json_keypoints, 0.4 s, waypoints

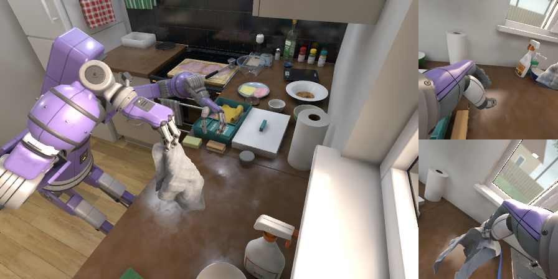R 571 -131 351, 25 -1 -97, 97 -5 25, 0, tips 17 38 125, 22 52 126, 7 51 126, -13 47 122. L 589 151 163, 7 -71 -71, -100 0 -9, 35, tips 15 -22 124, 21 -71 125, 4 -72 125, -12 -72 122. Base. Camera 815 -534 754, -25 71 -66, 96 29 -5
{"right": {"points": [541.1, -129.8, 467.7, 560.9, -130.8, 348.9, 580.3, -131.8, 353.8], "thumb": [16.7, 38.3, 125.4], "index": [21.6, 52.1, 126.2], "middle": [7.2, 51.3, 126.4], "ring": [-12.6, 47.1, 121.9]}, "left": {"points": [581.5, 235.5, 247.9, 561.9, 150.8, 160.8, 616.7, 150.9, 165.7], "thumb": [15.0, -21.8, 124.5], "index": [20.9, -71.5, 125.3], "middle": [4.0, -72.0, 125.1], "ring": [-12.4, -72.5, 121.9]}, "base": [0.0, 0.0, 0.000]}

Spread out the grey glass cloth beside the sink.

{"right": {"points": [538.1, -120.9, 478.9, 559.8, -120.9, 360.5, 579.1, -120.9, 365.7], "thumb": [20.7, 80.0, 101.5], "index": [18.1, 25.8, 113.1], "middle": [4.9, 37.6, 119.0], "ring": [-12.6, 47.8, 121.9]}, "left": {"points": [581.8, 235.6, 247.4, 562.1, 150.9, 160.3, 617.0, 151.0, 165.2], "thumb": [15.2, -21.3, 124.4], "index": [20.9, -70.8, 125.2], "middle": [4.0, -72.4, 125.1], "ring": [-12.3, -72.5, 121.9]}, "base": [-0.1, 0.0, 0.000]}
